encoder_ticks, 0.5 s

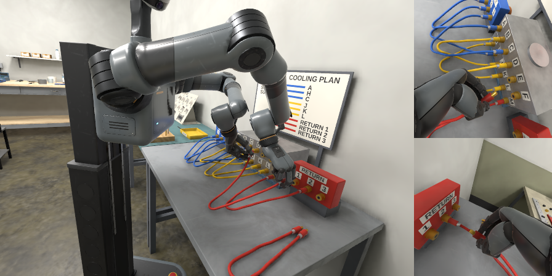R joints 110 27 -115 86 -95 67 -35, 556 11 943, 14 23 -96, 53 -84 -12, 9, tips 18 36 122, 25 62 125, 6 61 124, -14 43 56. L joints 75 62 -83 130 -126 96 57, 447 156 972, 84 -4 -53, 40 -62 68, 9, tips 16 -35 122, 25 -61 124, 6 -59 124, -13 -42 57. Torso joints 686. Base. Camera 346 -657 1279, -10 95 -30, 99 13 8
3302,2354,744,3025,969,2815,1648,9,18,36,122,25,62,125,6,61,124,-14,43,56,2902,2758,1109,3529,610,3138,2695,9,16,-35,122,25,-61,124,6,-59,124,-13,-42,57,686,0,0,2048

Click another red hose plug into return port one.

3216,2182,766,2725,1082,2947,1396,0,22,64,108,24,45,118,6,46,117,-14,43,56,2882,2769,1106,3513,606,3105,2689,0,21,-63,109,24,-44,117,6,-44,116,-13,-42,56,686,0,0,2048
